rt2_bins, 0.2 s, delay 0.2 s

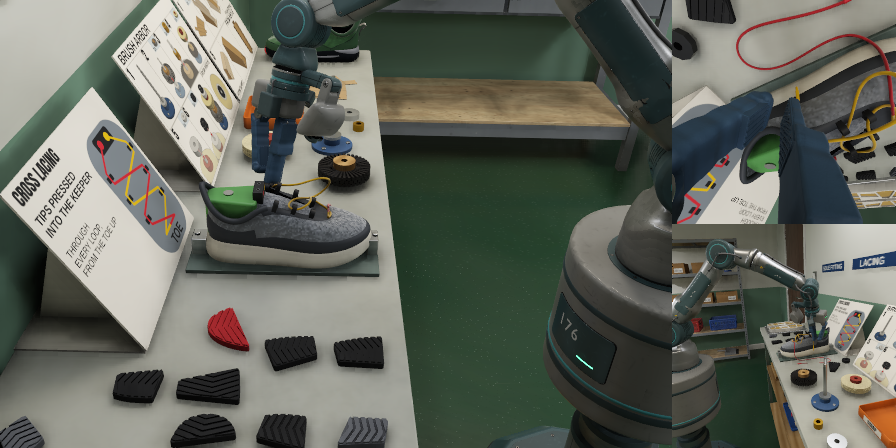R 607 -313 961, 28 17 -95, -44 90 4, 13. Base. Camera 849 650 1502, -29 -79 -54, -94 34 2

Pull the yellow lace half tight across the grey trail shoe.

0 129 127 126 124 136 92 219 128 128 128
